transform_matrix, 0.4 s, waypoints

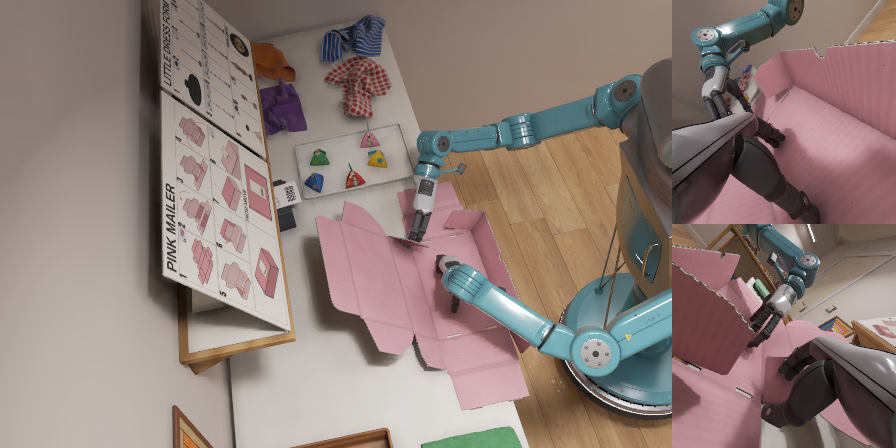R 663 -132 835, 32 25 -91, 26 90 34, 50, tips 15 14 124, 21 79 126, 4 78 126. L 618 22 794, 14 -3 -99, -1 100 -3, 96, tips 16 13 123, 21 -101 126, 4 -97 125. Base. Camera 821 821 2213, 3 -59 -80, -98 12 -12
right matrix: -0.909 0.262 0.323 0.663 0.349 0.903 0.251 -0.132 -0.226 0.341 -0.912 0.835; gripper: 0.050; thumb: 0.015 0.014 0.124; index: 0.021 0.079 0.126; middle: 0.004 0.078 0.126
left matrix: -0.991 -0.008 0.136 0.618 -0.011 1.000 -0.026 0.022 -0.136 -0.027 -0.990 0.794; gripper: 0.096; thumb: 0.016 0.013 0.123; index: 0.021 -0.101 0.126; middle: 0.004 -0.097 0.125
base: 0.000 0.000 0.000

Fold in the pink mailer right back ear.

right matrix: -0.851 -0.086 0.519 0.688 0.046 0.971 0.236 -0.111 -0.524 0.224 -0.822 0.816; middle: 0.004 0.080 0.126
left matrix: -0.993 -0.003 0.121 0.617 -0.003 1.000 0.000 0.023 -0.121 0.000 -0.993 0.777; gripper: 0.094; thumb: 0.015 0.007 0.124; middle: 0.004 -0.102 0.126
